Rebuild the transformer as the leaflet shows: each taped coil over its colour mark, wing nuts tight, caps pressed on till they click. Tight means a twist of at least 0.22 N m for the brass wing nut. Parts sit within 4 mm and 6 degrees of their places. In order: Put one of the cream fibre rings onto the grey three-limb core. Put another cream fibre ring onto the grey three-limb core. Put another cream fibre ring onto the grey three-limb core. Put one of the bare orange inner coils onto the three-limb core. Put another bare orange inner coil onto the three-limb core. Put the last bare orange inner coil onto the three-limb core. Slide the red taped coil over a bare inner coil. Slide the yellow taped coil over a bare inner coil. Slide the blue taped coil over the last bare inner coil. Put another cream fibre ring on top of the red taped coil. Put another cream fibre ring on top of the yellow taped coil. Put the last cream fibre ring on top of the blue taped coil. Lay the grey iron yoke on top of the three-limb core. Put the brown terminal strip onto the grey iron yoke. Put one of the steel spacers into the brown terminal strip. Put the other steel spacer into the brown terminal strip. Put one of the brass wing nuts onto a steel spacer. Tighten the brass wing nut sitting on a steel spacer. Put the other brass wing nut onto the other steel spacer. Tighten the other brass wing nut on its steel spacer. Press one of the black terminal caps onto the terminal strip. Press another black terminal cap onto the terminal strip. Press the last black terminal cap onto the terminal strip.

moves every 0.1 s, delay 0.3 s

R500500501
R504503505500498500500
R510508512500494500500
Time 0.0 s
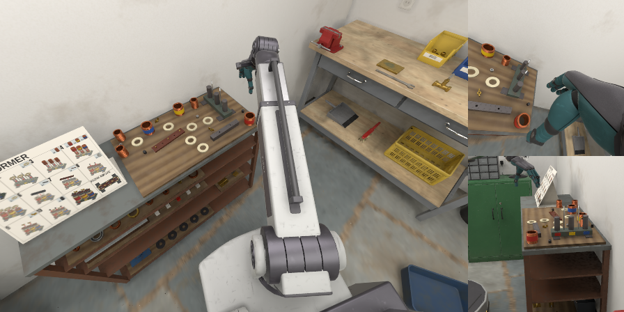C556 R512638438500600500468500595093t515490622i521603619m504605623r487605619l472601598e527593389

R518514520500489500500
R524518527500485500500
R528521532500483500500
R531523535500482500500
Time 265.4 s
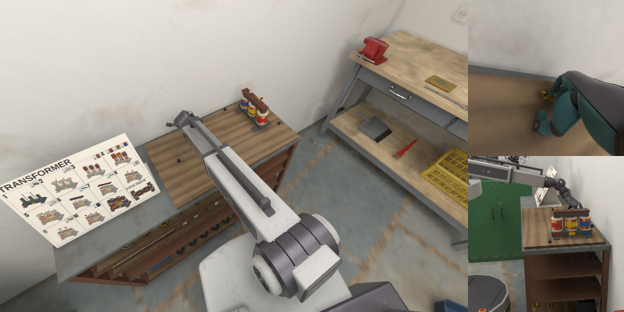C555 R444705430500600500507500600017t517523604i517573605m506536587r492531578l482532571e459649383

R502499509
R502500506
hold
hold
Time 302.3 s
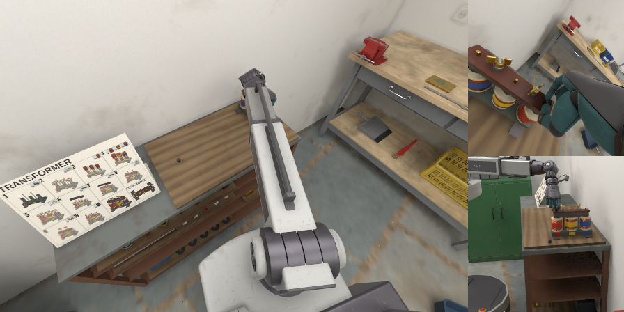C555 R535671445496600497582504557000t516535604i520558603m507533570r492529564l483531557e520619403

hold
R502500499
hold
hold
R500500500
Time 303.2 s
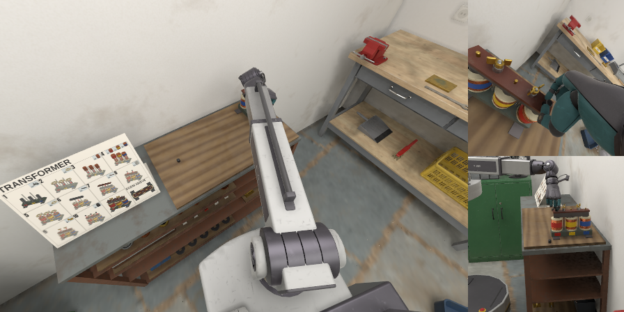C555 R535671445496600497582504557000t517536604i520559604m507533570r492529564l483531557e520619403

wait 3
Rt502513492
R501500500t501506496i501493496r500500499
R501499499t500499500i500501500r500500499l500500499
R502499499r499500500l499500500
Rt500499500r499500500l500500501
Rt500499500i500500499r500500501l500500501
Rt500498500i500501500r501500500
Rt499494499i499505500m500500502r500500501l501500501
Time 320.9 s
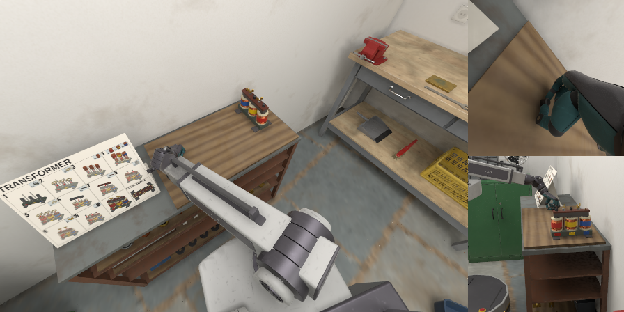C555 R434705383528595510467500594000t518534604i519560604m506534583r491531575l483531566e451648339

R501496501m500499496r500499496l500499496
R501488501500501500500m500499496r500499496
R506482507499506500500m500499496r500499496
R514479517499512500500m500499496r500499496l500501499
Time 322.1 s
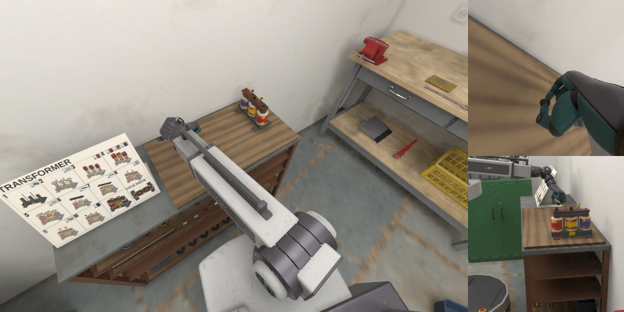C555 R455686407529596498500502600000t518534604i519560604m507532571r492528565l483531557e461632362

R539482543500509499500
R539483543500509499500
R539483543500509500500
R539484542500509500500
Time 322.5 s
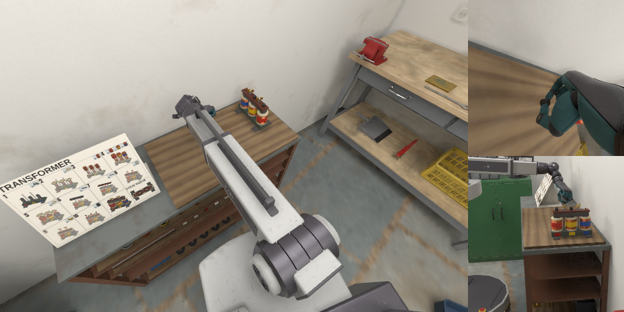C555 R472678426529596493515503599000t518534604i519560604m507532570r492529564l483531557e470625381

R539484543501509499500
R539485543501509499500
R539486543500510500500
R540486543500511500500
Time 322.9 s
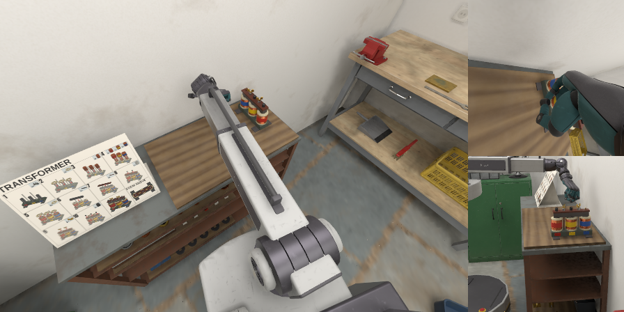C555 R489670446527596488528503596000t518534604i519560604m507532570r492529564l483531557e481619401

R538488541500512499500
R536490539500513499500
R530493533500513500500
R521498523500514500500
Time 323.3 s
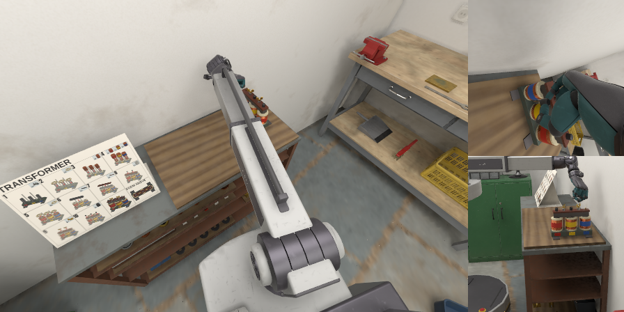C555 R505664464525595483544504590000t518534604i519560604m507532570r492529564l483531557e491614423

R512504514500511500500
R505510506500505500500
R502510501
R500505500501500499500
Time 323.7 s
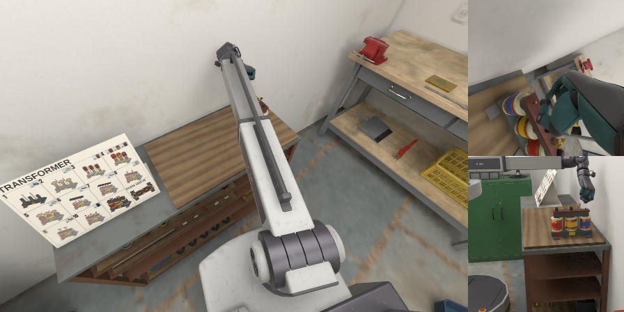C555 R515663475521595478561505579000t518534604i519560604m507532570r492529564l483531557e497613438

hold
hold
hold
hold
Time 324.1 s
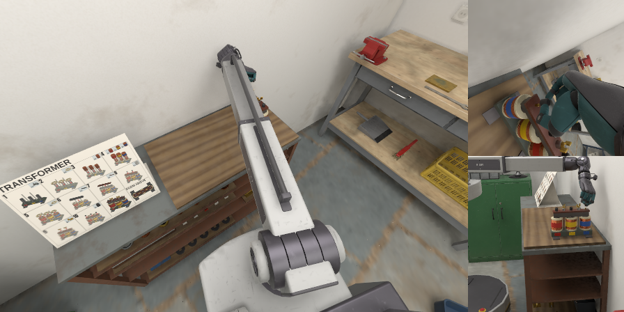C555 R515666476521595478562504578000t518534604i519560604m507532570r492529564l483531557e497615439

Rt499506496
hold
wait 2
R500502499
R500504498
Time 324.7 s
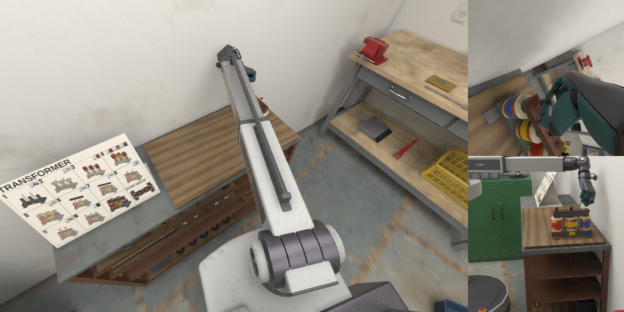C555 R515666476521595479562504578000t517535604i519560604m507532570r492529564l483531557e497615439

R500504498
R500504499
R500504500
R500504500
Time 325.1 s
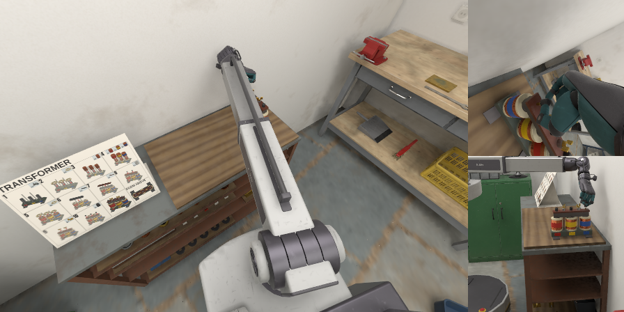C555 R515667475521595479562504578000t517535604i519560604m507532570r492529564l483531557e496616438

R501505500
R501505500
R500504501
R500503501
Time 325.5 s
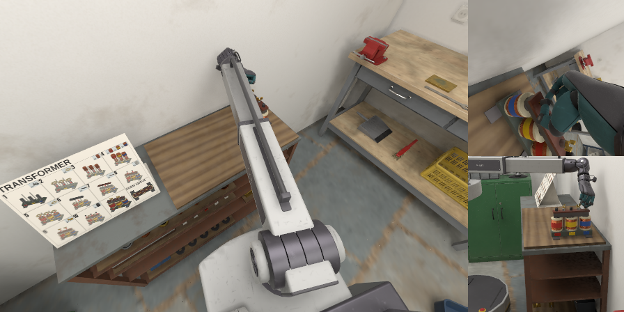C555 R515669475521595478562504578000t517535604i519560604m507532570r492529564l483531557e496618438

hold
hold
Rt500507495i502490495m500500501
R501503500t501512492i503486492l501500501
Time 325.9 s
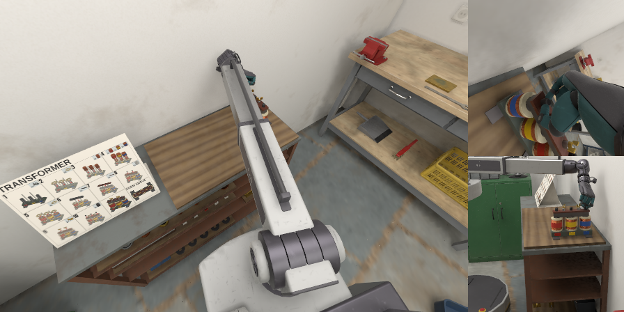C555 R515671475521595479562504578000t517535604i519560604m507532570r492529564l483531557e496619438

R501505500t501513492i503486491
R501506500
R501508501
R501509501
R501509501
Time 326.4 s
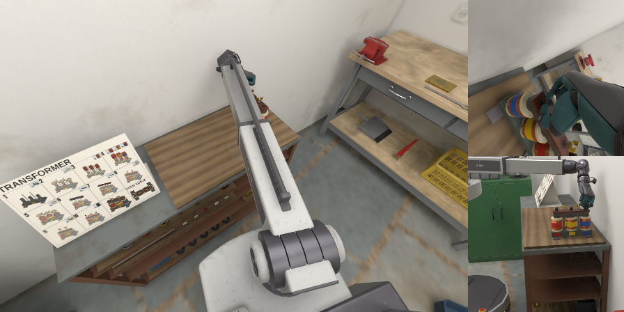C555 R515671475521595479562504578000t517535603i519560604m507532570r492529564l483531557e496620438

R502511501
R501501502
R501501501
hold
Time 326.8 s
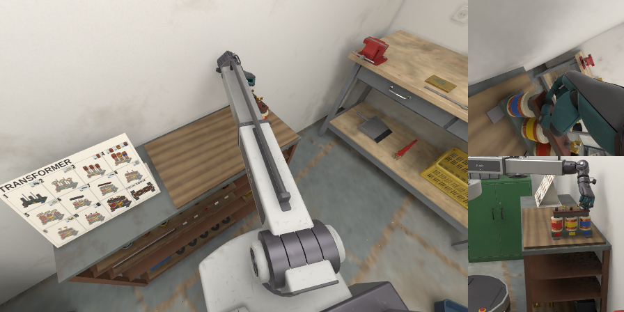C555 R515672475521596479562504579000t516535602i519560603m507532570r492529564l483531557e496621438

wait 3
R502502500t503511495i502488493m500500499
R502501500t501504498i501495498m500500499r500500499l500500501
Rt499500500i500501500m500500501r500500499l500500499
R502499501t500499500m500500501r499500500l501500500
R502491501r499500500l501500500
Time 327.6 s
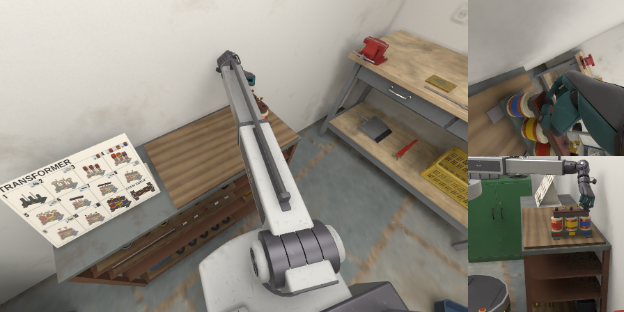C555 R515671475521595479562504579000t516535604i519560604m507532570r492529564l483531557e496620438

R502480499t500498500i500500499r500500501l500500501
R503468494501502501500t500497500i500502500r501500500
R505463485502504502500t500494500i499506501m500501505r500500503l500500505
R510471466506507504500t500492501i498509502m500502510l500500505
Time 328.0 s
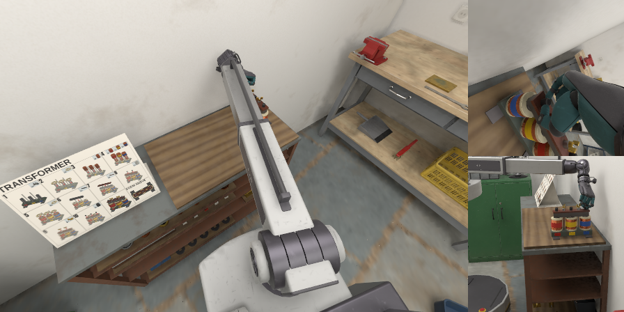C555 R515669475521595479562504578000t516534604i519562604m507532571r492529565l483531556e497616438

R514484449509511506500t500491502i498511501m500502511r499502509l500501510
R515491444510513507500t500490503i498511501m500503510l500500505
R514493448509512507500t500493501m500502507r500501506
R512494457508510506500i499504500r500501503l500500504
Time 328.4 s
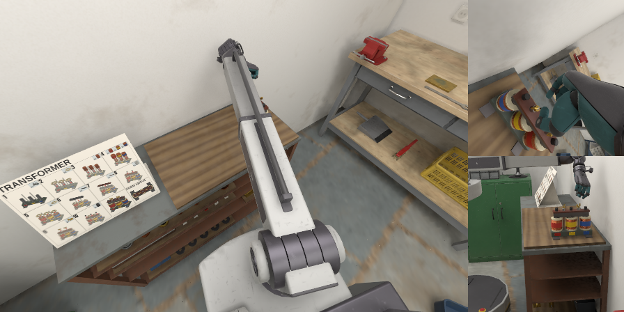C555 R518655464515598484568502573009t516527604i518568605m507534577r492529568l482531560e502605422

R510495466506509504500r500501503l500502506
R507497475504506503500
R505499484502504502500r500500502l500501502
R503500492501502501500l500500501
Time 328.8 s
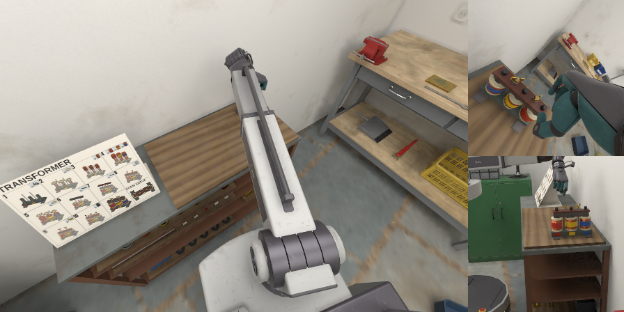C555 R524652443503600497579500561023t516519606i516578605m507536586r492531576l482531566e509603400

Rl500500501
hold
R500500501
hold
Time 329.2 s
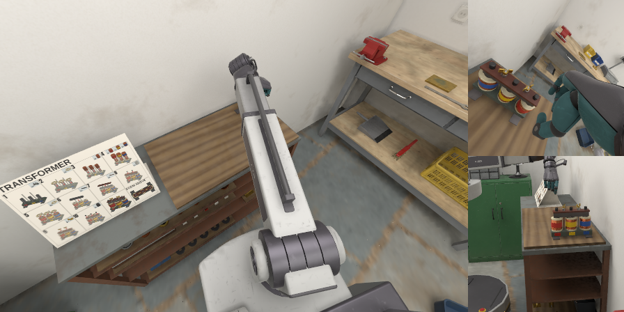C555 R526651437500600500583500557023t516519606i516578605m507536586r492531578l482532570e511603394

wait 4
R499501501
hold
hold
hold
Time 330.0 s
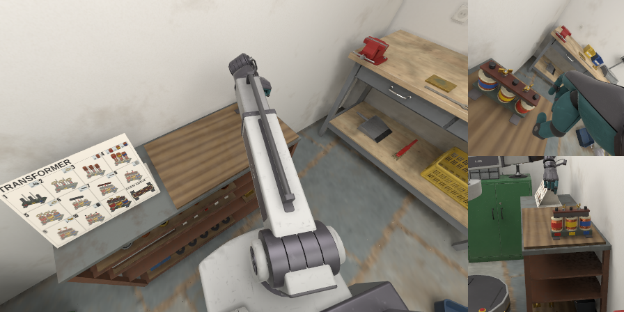C555 R526651437500600500582500557023t516519606i516578605m507536586r492531579l482532570e510603394

hold
hold
hold
hold
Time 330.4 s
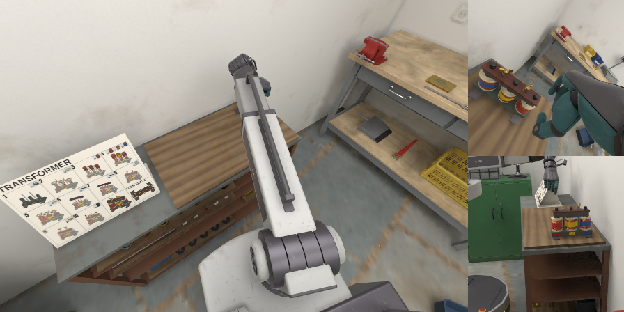C555 R526651437500600500582500557023t516519606i516578605m507536586r492531579l482532570e510603394

hold
hold
hold
hold
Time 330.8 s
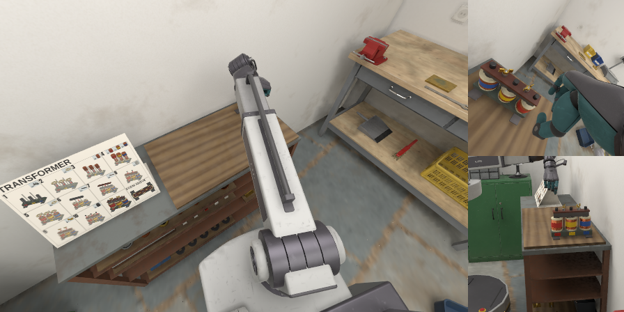C555 R526651437500600500582500557023t516519606i516578605m507536586r492531579l482532570e510603394

done
